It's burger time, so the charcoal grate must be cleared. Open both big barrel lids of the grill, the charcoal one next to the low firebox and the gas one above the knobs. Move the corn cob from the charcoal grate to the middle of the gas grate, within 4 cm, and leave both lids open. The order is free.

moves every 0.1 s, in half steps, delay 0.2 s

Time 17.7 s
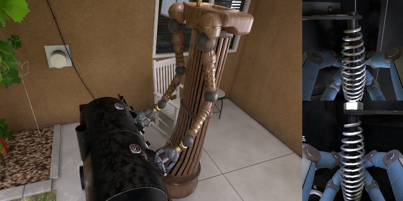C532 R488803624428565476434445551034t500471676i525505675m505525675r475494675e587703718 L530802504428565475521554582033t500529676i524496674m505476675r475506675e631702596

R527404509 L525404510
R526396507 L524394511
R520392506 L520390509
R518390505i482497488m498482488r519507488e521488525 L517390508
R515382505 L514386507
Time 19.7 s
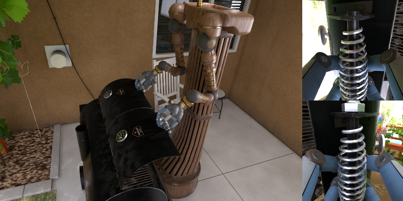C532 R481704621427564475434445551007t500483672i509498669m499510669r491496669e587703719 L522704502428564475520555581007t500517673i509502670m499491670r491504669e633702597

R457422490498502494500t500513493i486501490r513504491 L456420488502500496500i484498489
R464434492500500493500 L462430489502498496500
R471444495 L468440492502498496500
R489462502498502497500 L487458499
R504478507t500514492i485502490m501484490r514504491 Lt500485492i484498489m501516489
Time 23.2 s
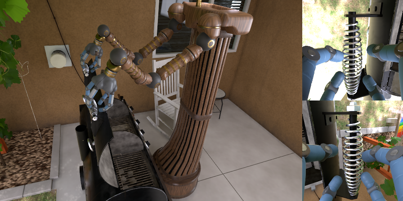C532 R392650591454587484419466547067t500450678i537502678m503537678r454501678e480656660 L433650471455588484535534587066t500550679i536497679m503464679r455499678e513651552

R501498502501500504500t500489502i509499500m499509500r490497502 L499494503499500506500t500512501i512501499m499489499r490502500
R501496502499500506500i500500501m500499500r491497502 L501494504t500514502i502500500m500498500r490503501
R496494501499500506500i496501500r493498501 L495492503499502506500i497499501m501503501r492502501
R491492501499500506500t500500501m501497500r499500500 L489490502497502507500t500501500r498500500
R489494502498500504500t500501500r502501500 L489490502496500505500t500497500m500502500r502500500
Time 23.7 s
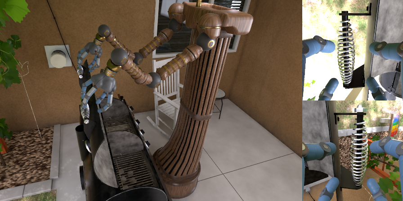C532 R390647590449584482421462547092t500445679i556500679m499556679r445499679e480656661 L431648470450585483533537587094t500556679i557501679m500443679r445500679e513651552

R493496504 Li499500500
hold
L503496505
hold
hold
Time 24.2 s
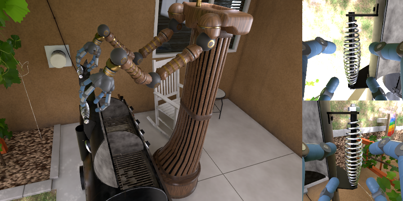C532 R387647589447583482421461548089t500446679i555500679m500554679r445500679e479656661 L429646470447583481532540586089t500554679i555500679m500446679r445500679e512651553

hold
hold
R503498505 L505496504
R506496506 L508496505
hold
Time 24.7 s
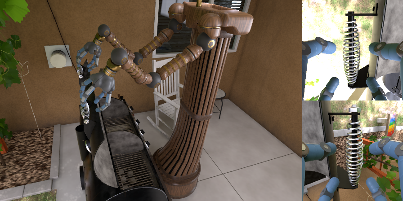C532 R388646589447583482421461548089t500446679i555500679m500554679r446500679e479656661 L429646469447583481532540586089t500554679i555500679m500446679r446500679e512651553

hold
hold
R510484508 L509484506t500503500i502500500m500498500r498500500
R519474514499500503500 L519472511501500502500t500508500i508500500m500492500r492500500
R538478525 L541476519499500503500t500511500i510500500m500489500r489500500
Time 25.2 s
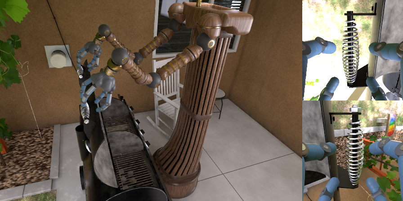C532 R388646589447583482421461548089t500446679i555500679m500554679r446500679e479656661 L430646469447583481532540586089t500554679i555500679m500446679r446500679e513651553

R557492539498500504500 L562490526499500503500t500508500
R572506551497500509500e530558535 L578506532499502506500
R578520561495500515500e544576550 L588520536498502508500
R575534571495500518500 L590544535497502509500
R566546576493500519500 L581562533496504512500i501500500
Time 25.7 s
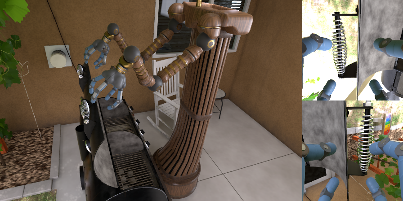C532 R402644598442579480424457548089t500446679i555500679m500554679r446500679e484664665 L444644475444581481531542585111t500565679i565500679m500435679r435500679e516658555

R555556581493502519500 L564582528497504514500
R542558587495502518500 L546596520495504515500
R532560589496500512500 L534604516495506515500
R526558591498500508500 L530604514497506514500e586570547
R522558593 L525604512496504512500e583560543
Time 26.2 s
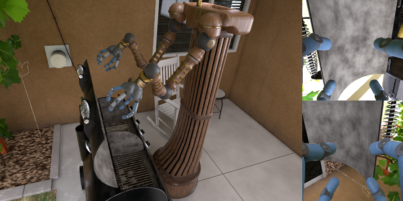C532 R416657619429566475432447552089t500446679i555500679m500554679r446500679e507690683 L461664482433572480528549582111t500566679i565500679m500435679r435500679e535681566

R520558592 L522606512497504509500
R519558591 L522606512498506508500
R517556589 L521604510499506506500
R516550580 L519602511500506500500
R514542569 L519604511501504497500
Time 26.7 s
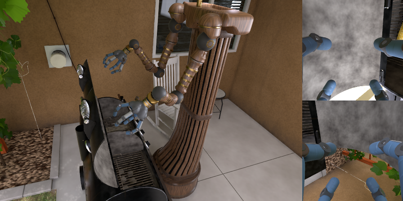C532 R422673644428564475434446552089t500446679i555500679m500554679r446500679e531703698 L467693484426564481527554580111t500566679i565500679m500435679r435500679e559698577

R511536557 L518604510501504494500
R509528547 L518602510502506492500
R506516527 L518600510501506487500
L520602509502504484500
L518602510503504483500
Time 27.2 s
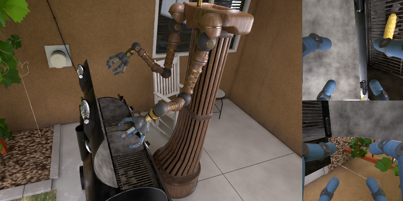C532 R425682658428564475434446552089t500446679i555500679m500554679r446500679e548706704 L471719486428567486533552579111t500566679i565500679m500435679r435500679e575703581

L518602510503504483500
L519602511502504482500
L519600511502504482500
L518598512502504484500
L517596511501504487500
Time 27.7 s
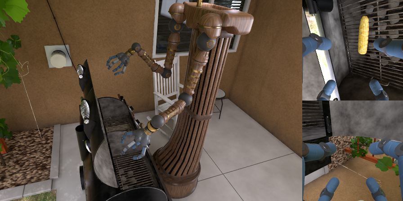C532 R424683659428565475434446552089t500446679i555500679m500554679r446500679e549706705 L477752489439579491545543578111t500566679i565500679m500435679r435500679e578704582

L517588508501504490500
L515576509500502493500
L513562508e489498502
L512546507
L506524506
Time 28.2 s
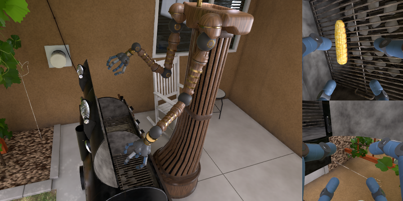C532 R424683659428565475434446552089t500446679i555500679m500554679r446500679e549706705 L481777491447585494551538577111t500566679i565500679m500435679r435500679e577704581

hold
hold
hold
L501498502500502500500
hold
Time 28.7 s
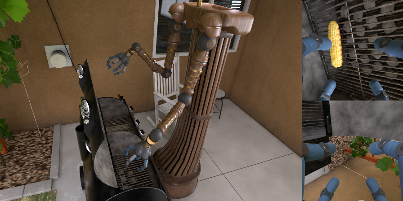C532 R425683660428565475434446552089t500446679i555500679m500554679r446500679e549706705 L482782491447585494551538577111t500566679i565500679m500435679r435500679e576704582

R501500502
R499500503
hold
hold
hold
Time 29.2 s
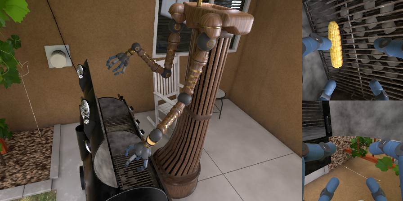C532 R424683659428565475434446552089t500446679i555500679m500554679r446500679e549706705 L482782491447585494552538577111t500566679i565500679m500435679r435500679e576704581

R501502502 L502502503
R501516502e500516500 L502514503e496516498
R504532502e500534500 L501532502e496532498
R503546501e503542501 L503544501e493540497
R501548502e506540501 L501546502e493538497
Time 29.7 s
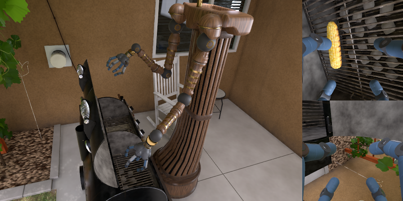C532 R424686660428565475434446552089t500446679i555500679m500554679r446500679e549707705 L482784492447585494552538577111t500566679i565500679m500435679r435500679e576705581

R502542503e503540501 L501542502e493538497
R502536503e497540499 L501536502e494538499
R502534503e494540499 L502532503e497538499
R502526503e489538498 L502524503e497540499
Re487524499 Le497524499
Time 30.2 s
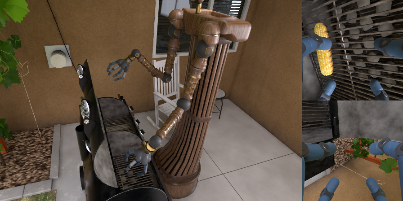C532 R424698659428564475434446552089t500446679i555500679m500554679r446500679e550718705 L482797491447585494552538577111t500566679i565500679m500435679r435500679e576716581

R501500502
L501498502
hold
hold
L484500494t500497500i498500500m500503500r503500500
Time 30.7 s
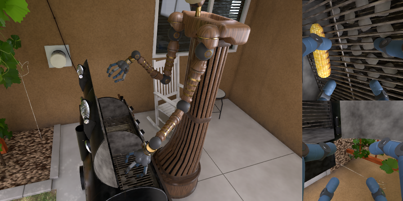C532 R424701659428565475434446552089t500446679i555500679m500554679r446500679e549723705 L482799491447585494552538577111t500566679i565500679m500435679r435500679e576721581

L463502488500498500500t500496499i494500499m500506499r506500499
L447500482t500498500i498500500m500502500r502500500
L443502478499498498500
L440502477499496498500
L441502479
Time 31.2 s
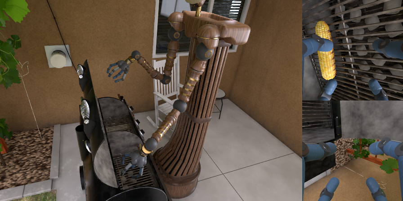C532 R424701659428565475434446552089t500446679i555500679m500554679r446500679e549723705 L473800488447584494551538577105t500563679i562500679m500438679r438500679e569718578

R505498504 L449500481
L460498486
L480498494500498500500
L496496501
hold
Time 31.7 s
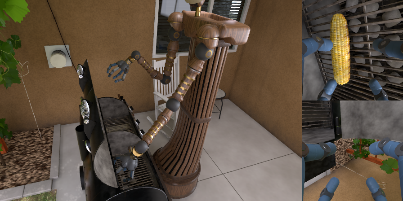C532 R424701659428565475434446552089t500446679i555500679m500554679r446500679e549723705 L459801482447585493550537578106t500563679i563500679m500437679r437500679e554711570

L501496502
L498500501t500497500i497500500m500503500r503500500
L489502498t500495500i495500500m500505500r505500500
L475506495t500495500i495500500m500505500
L467508493t500495500i495500500m500505500r505500500
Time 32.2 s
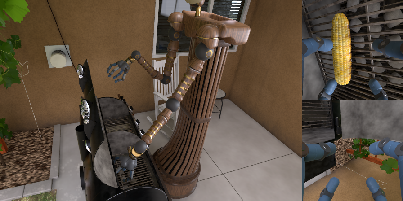C532 R424701660428565475434446552089t500446679i555500679m500554679r446500679e549723705 L458801482448585493550537579103t500562679i561500679m500439679r439500679e553710570

L465510494t500495500i494500500m500505500r505500500
L468512495t500494500i494500500m500505500r505500500
L471514495t500494500i494500500m500505500r505500500
L479514497t500495500i494500500m500505500r505500500
L487514502t500495500i494500500m500505500r505500500
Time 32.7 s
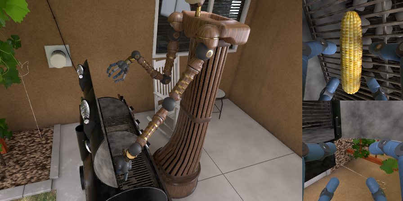C532 R424701659428565475434446552089t500446679i555500679m500554679r446500679e549723705 L449805480447585493549537579087t500553679i553500679m500446679r446500679e545704562

L494512502t500495500i494500500m500505500r505500500
L497506502t500499500i494500500m500505500r505500500
L499506503t500502500i494500500m500505500r505500500
L499506503i494500500m500505500r504500501
L499506503t500502501i499500500m500501500r500501500
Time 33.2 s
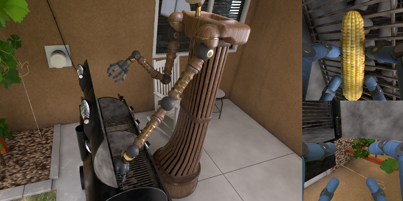C532 R424701660428565475434446552089t500446679i555500679m500554679r446500679e549723705 L446808479448585493550537579071t500545678i544500679m500454679r454500679e541699556

Lt500497500i493500497m500507498r506500498
L501508504t500492498i486500494m499513495r512500495
Lt500490497i482500493m499518493r517500494
hold
Li485503495r515498495
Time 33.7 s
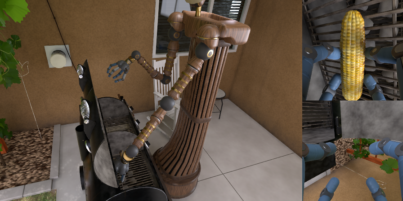C532 R424701660428565475434446552089t500446679i555500679m500554679r446500679e549723705 L445808479448585493550537579065t500542677i540499678m501457678r458501678e540698555

Lm497514495
hold
hold
hold
Li485505495r514496495
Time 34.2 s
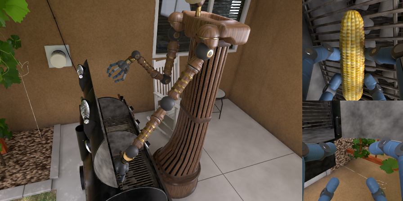C532 R424701660428565475434446552089t500446679i555500679m500554679r446500679e549723705 L445808479448585493549537579063t500541677i539498678m502459677r458501677e540698555

hold
hold
L512492507
L521482510
L533478514i486505495m495513496r515495495
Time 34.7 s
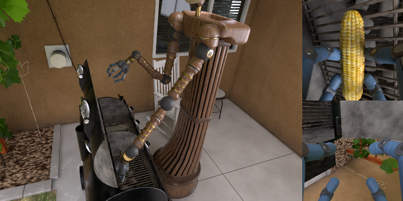C532 R424701660428565475434446552089t500446679i555500679m500554679r446500679e549723705 L445809479448585493549537579063t500541677i539498678m502459677r458501677e540698555

L546476520498500504500
L561478524498500508500
L571476528499500513500
L575470530498498518500t500492497i486505494r515493494
L575460535496498524500
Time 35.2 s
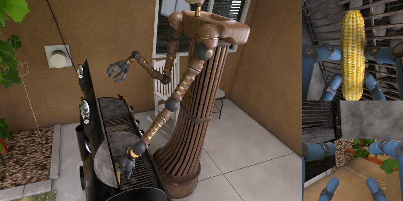C532 R424701659428565475434446552089t500446679i555500679m500554679r446500679e549724705 L457803483445583492548539579063t500542677i539499678m502460677r458502678e551710568

L567444540496498527500
L555426543496498527500
L540412546496498524500t500491497i486506495m494512496
L528406546499498520500
L521404546499498513500
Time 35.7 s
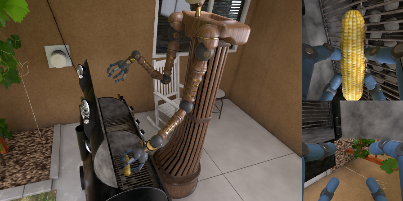C532 R424701659428565475434446552089t500446679i555500679m500554679r446500679e549723705 L474788493430570488537551578062t500542677i539500678m502460677r458502678e582722584

L520404545499498506500
L520402545499498503500
L521404546501496502500
L516408554m493512496r515492494e550498500
L511412564501498502500e545496499
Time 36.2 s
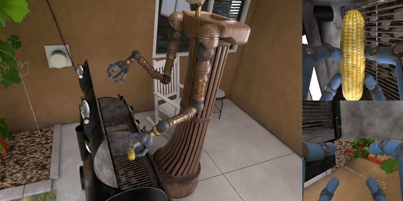C532 R424701659428565475434446552089t500446679i555500679m500554679r446500679e549723705 L480762505426565484531554578062t500542677i539500678m502460677r458502678e605724589

L503422574
L495434584499498503500
L485450594i486507495r516491494
L480462597
L475478600
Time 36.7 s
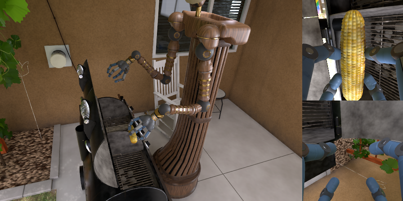C532 R424701659428565475434446552089t500446679i555500679m500554679r446500679e549724705 L481742525426565482528554579063t500542677i539500678m501459678r458502678e618723590

L469488602
L469494602
L467498600
L467500600i487508495m492512496r516491494
L465504600
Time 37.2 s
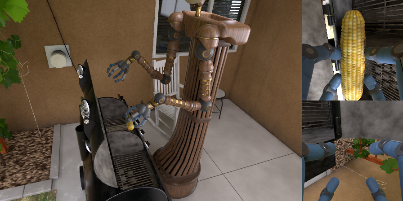C532 R424701660428565475434446552089t500446679i555500679m500554679r446500679e549724705 L472738552426564482528554579063t500542677i539500678m502459678r458501678e621722591

L460514596
L455526592
L453540581
L451550571503504501500
L450562559502506499500
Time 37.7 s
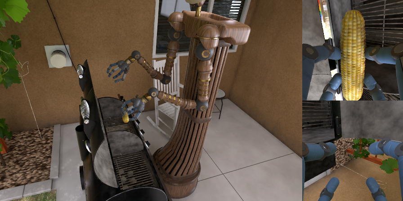C532 R424701660428565475434446552089t500446679i555500679m500554679r446500679e549724705 L460743578426564482528554579063t500542677i539500678m502459678r458501678e615723593

L449572546501506497500
L448580534502506492500
L449582524503506486500t500490496i487509495m491512496r516490494
L448582522504508481500
L449582521505508478500
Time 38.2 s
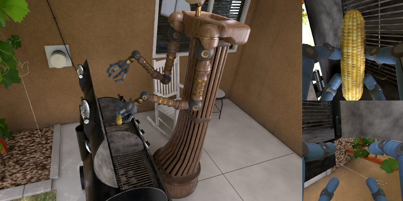C532 R424701660428565475434446552089t500446679i555500679m500554679r446500679e549724705 L445763591428568486534552578063t500542677i539500678m502459678r458501678e602724594

L450582518506506477500
L452582517505506478500
L456578512504506481500
L464574507503504486500
L474568500502502492500
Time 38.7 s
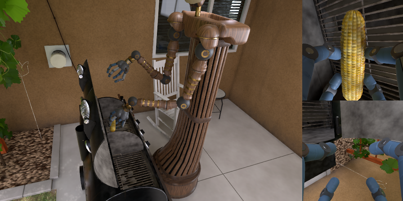C532 R424701660428565475434446552089t500446679i555500679m500554679r446500679e549724705 L431787597442581493548541577063t500541677i539500678m501459678r458501678e578722596

L482560498501502494500
L487550494e458486508
L490540495e465488509
L493532497
L497522495
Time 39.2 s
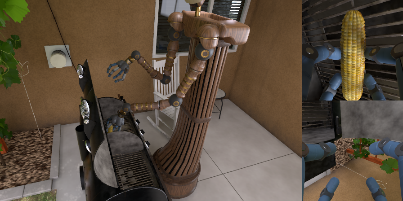C532 R424701660428565475434446552089t500446679i555500679m500554679r446500679e549724705 L424805597448585494552537577063t500541677i539500678m501459678r458501678e563718598

L499510496
hold
hold
hold
Lt500493497i490504496m496510496r513496495
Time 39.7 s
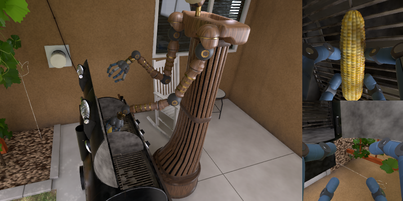C532 R424701660428565475434446552089t500446679i555500679m500554679r446500679e549723705 L423808597447585495552537577063t500541677i539499678m502459678r458501678e559716598

L506502498499498498500t500497499i496503499m497504499r505497498
L506500498t500501500i500501500m500499500r499500500
L507498500i501501500
L509496499t500502500i501501500m499499500r498500500
L509492499t500503500i502501500m499498500r497499500
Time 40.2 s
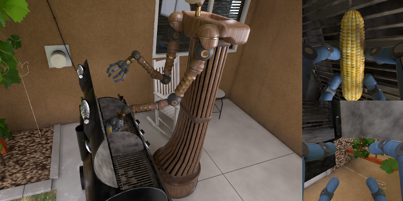C532 R424701660428565475434446552089t500446679i555500679m500554679r446500679e549724705 L423808597448585494552537577065t500542677i541498679m503457678r457501678e559716598

L513482501t500506500i506502500m499493500r494499500
L518472502t500512501i515501500m498487500r488499500
L527462501t500514501i517501500m499486500r486499500
L533454503t500510501i512500500m499490500
L538442504499500503500t500505501r495500501
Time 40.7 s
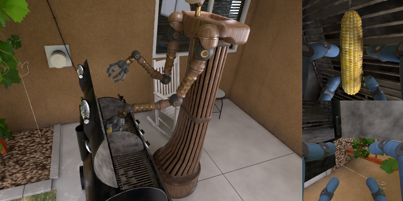C532 R424701660428565475434446552089t500446679i555500679m500554679r446500679e549724705 L426804597448585494552537577084t500552678i551500679m501448679r448501678e563718598

L545434504500500507500i502500500
L557428506499500513500
L562426507498500516500
L564426506498500518500
L564430506498500518500
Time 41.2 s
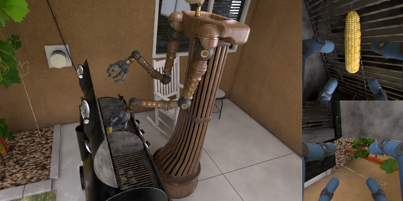C532 R424701660428565475434446552089t500446679i555500679m500554679r446500679e549724705 L438787599442582494549541577099t500560679i559500679m501441679r440500679e580722597

L559440507498500516500
L551448505499500513500
L543458503498500511500
L534466504
L519480504499500503500
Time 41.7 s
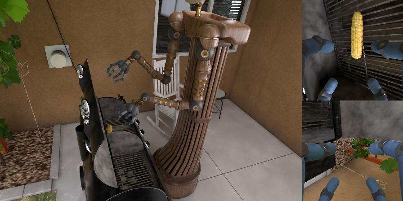C532 R424701660428565475434446552089t500446679i555500679m500554679r446500679e549723705 L453769600432573493543548576099t500560679i559500679m500441679r440500679e603724594

hold
hold
hold
hold
L502500499
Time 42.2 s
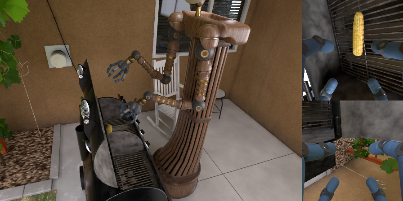C532 R424701660428565475434446552089t500446679i555500679m500554679r446500679e549723705 L456766601430571492542549576099t500560679i559500679m500441679r440500679e609724593

L501500497
hold
hold
hold
hold
